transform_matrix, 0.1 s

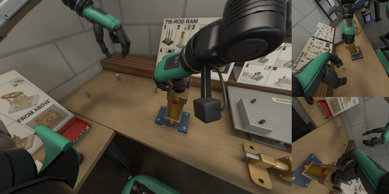R 412 74 1045, 50 -9 -86, 3 100 -8, 6, tips 14 36 124, 25 59 125, 6 57 124, -10 40 63, -21 39 57. L 437 289 1122, 1 0 -100, -35 94 -1, 40, tips 15 -20 125, 23 -74 125, 6 -75 126, -10 -41 66, -22 -39 60. Base. Head 24 36. Camera 154 35 1255, 63 33 -71, 40 -91 -7
right matrix: -0.863 0.034 0.505 0.412 -0.010 0.996 -0.085 0.074 -0.506 -0.079 -0.859 1.045; gripper: 0.006; thumb: 0.014 0.036 0.124; index: 0.025 0.059 0.125; middle: 0.006 0.057 0.124; ring: -0.010 0.040 0.063; little: -0.021 0.039 0.057
left matrix: -0.937 -0.350 0.006 0.437 -0.350 0.937 -0.004 0.289 -0.005 -0.006 -1.000 1.122; gripper: 0.040; thumb: 0.015 -0.020 0.125; index: 0.023 -0.074 0.125; middle: 0.006 -0.075 0.126; ring: -0.010 -0.041 0.066; little: -0.022 -0.039 0.060
base: 0.000 0.000 0.000
head: 0.420 0.630

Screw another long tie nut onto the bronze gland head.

right matrix: -0.761 0.509 0.402 0.411 0.405 0.857 -0.318 0.077 -0.507 -0.079 -0.859 1.045; gripper: 0.000; thumb: 0.018 0.060 0.115; index: 0.022 0.045 0.120; middle: 0.006 0.048 0.120; ring: -0.010 0.040 0.060; little: -0.020 0.040 0.054
left matrix: -0.937 -0.350 0.006 0.437 -0.350 0.937 -0.005 0.290 -0.004 -0.007 -1.000 1.122; thumb: 0.015 -0.019 0.125; index: 0.023 -0.074 0.126; little: -0.022 -0.039 0.059
